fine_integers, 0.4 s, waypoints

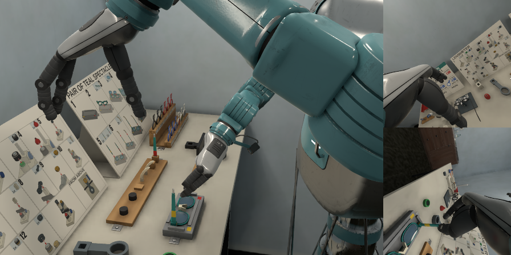R 417 46 886, 58 -1 -81, 19 98 12, 6, tips 15 32 124, 15 62 125, 6 43 74. L 529 294 1177, 0 0 -100, -100 0 0, 96, tips 15 12 123, 21 -106 124, 4 -106 125. Base. Camera 383 766 1361, 3 -91 -41, -100 -4 1
41702,4648,88632,2857,25046,729,577,1470,3205,12429,1545,6242,12524,619,4323,7396,52942,29413,117747,22223,-22204,0,9600,1521,1199,12310,2118,-10567,12423,409,-10621,12529,0,0,0

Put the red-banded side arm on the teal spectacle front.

43356,-1257,91858,2889,25039,683,704,1473,3225,12446,1527,6317,12514,573,4362,7370,52946,29416,117738,22225,-22207,0,9600,1521,1199,12310,2118,-10568,12423,409,-10621,12529,-45,45,4
